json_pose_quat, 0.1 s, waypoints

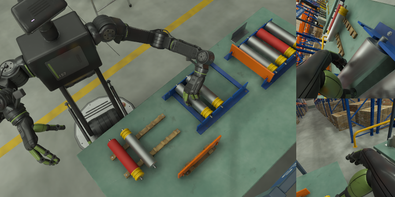R 482 -145 423, 42 61 -67, 86 -50 9, 96, tips 15 -12 123, 21 106 124, 4 106 125, -13 107 122, -28 104 102. L 445 445 53, 42 -4 -91, -16 98 -12, 49, tips 15 -15 125, 24 -78 125, 6 -78 126, -10 -43 55, -22 -42 51. Base. Camera 907 37 1240, -44 16 -88, 50 86 -9
{"right": {"position": [0.482, -0.145, 0.423], "rotation": [0.169, -0.782, -0.470, -0.372], "gripper": 0.096, "thumb": [0.015, -0.012, 0.123], "index": [0.021, 0.106, 0.124], "middle": [0.004, 0.106, 0.125], "ring": [-0.013, 0.107, 0.122], "little": [-0.028, 0.104, 0.102]}, "left": {"position": [0.445, 0.445, 0.053], "rotation": [0.213, -0.091, 0.972, -0.041], "gripper": 0.049, "thumb": [0.015, -0.015, 0.125], "index": [0.024, -0.078, 0.125], "middle": [0.006, -0.078, 0.126], "ring": [-0.010, -0.043, 0.055], "little": [-0.022, -0.042, 0.051]}, "base": [0.000, 0.000, 0.000]}

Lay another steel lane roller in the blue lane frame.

{"right": {"position": [0.482, -0.146, 0.423], "rotation": [0.169, -0.782, -0.470, -0.373]}, "left": {"rotation": [0.210, -0.092, 0.973, -0.039], "gripper": 0.056, "thumb": [0.016, -0.010, 0.124], "index": [0.024, -0.084, 0.125], "middle": [0.006, -0.084, 0.126], "ring": [-0.010, -0.042, 0.057], "little": [-0.022, -0.041, 0.052]}, "base": [0.000, -0.001, 0.000]}
